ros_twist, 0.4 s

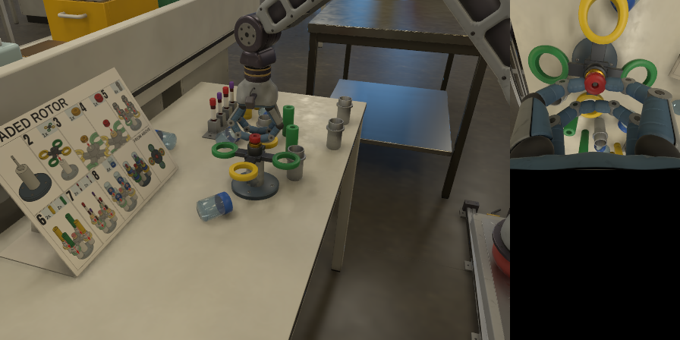R 879 -189 128, 1 0 -100, 99 14 1, 20, tips 18 -17 131, 18 19 130, -18 5 130, -18 -6 130. Base. Camera 598 687 601, 26 -81 -52, -95 -31 0

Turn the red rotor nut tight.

twist: {linear: {x: -0.032, y: 0.011, z: 0.000}, angular: {x: 0.00, y: 0.00, z: -1.94}}
gripper: {position: 0.005}
thumb: {thumb_x: 0.000, thumb_y: 0.000, thumb_z: 0.000}
index: {index_x: 0.000, index_y: 0.000, index_z: 0.000}
middle: {middle_x: 0.000, middle_y: 0.000, middle_z: 0.000}
ring: {ring_x: 0.000, ring_y: 0.000, ring_z: 0.000}
cmd_vel: {linear: {x: 0.000, y: 0.000}, angular: {z: 0.000}}
